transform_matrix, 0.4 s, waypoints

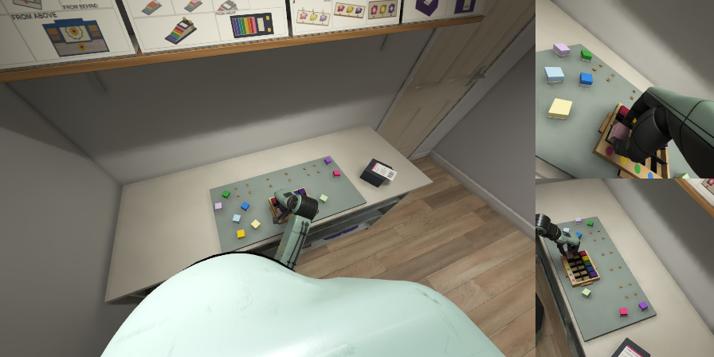R 415 -272 79, 0 -1 -100, 99 -14 0, 15, tips 19 31 148, 21 77 150, 8 54 76, -13 51 67. Base. Camera 97 -35 826, 54 -28 -79, -46 -89 0
matrix: 0.142 0.990 0.001 0.415 0.990 -0.142 -0.008 -0.272 -0.008 0.002 -1.000 0.079; gripper: 0.015; thumb: 0.019 0.031 0.148; index: 0.021 0.077 0.150; middle: 0.008 0.054 0.076; ring: -0.013 0.051 0.067
base: 0.000 0.000 0.000

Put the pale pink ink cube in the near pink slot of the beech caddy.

matrix: 0.164 0.986 0.001 0.415 0.986 -0.164 -0.004 -0.272 -0.003 0.002 -1.000 0.077; gripper: 0.000; thumb: 0.020 0.044 0.145; index: 0.023 0.065 0.147; ring: -0.013 0.051 0.068
